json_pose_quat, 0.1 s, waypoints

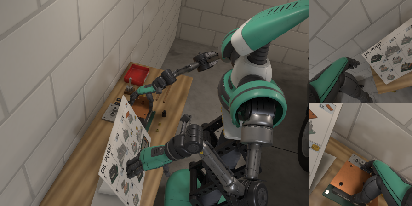R 447 -88 103, 4 13 -99, 98 -18 1, 83, tips 16 -1 125, 21 97 126, 4 97 125, -12 97 122, -28 93 108. L 373 465 342, 0 0 -100, -100 0 0, 96, tips 15 12 123, 21 -106 124, 4 -106 125, -13 -107 122, -28 -104 102. Base. Camera 390 1023 1132, 0 -74 -67, -99 -9 11
{"right": {"position": [0.447, -0.088, 0.103], "rotation": [0.039, -0.766, -0.639, -0.056], "gripper": 0.083, "thumb": [0.016, -0.001, 0.125], "index": [0.021, 0.097, 0.126], "middle": [0.004, 0.097, 0.125], "ring": [-0.012, 0.097, 0.122], "little": [-0.028, 0.093, 0.108]}, "left": {"position": [0.373, 0.465, 0.342], "rotation": [0.001, -0.707, 0.707, 0.000], "gripper": 0.096, "thumb": [0.015, 0.012, 0.123], "index": [0.021, -0.106, 0.124], "middle": [0.004, -0.106, 0.125], "ring": [-0.013, -0.107, 0.122], "little": [-0.028, -0.104, 0.102]}, "base": [0.000, 0.000, 0.000]}

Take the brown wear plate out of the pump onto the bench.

{"right": {"position": [0.447, -0.088, 0.126], "rotation": [0.037, -0.767, -0.639, -0.052], "gripper": 0.069, "thumb": [0.018, 0.051, 0.116], "index": [0.021, 0.069, 0.127], "middle": [0.005, 0.082, 0.124], "ring": [-0.013, 0.090, 0.123]}, "left": {"rotation": [0.000, -0.707, 0.707, 0.000]}}
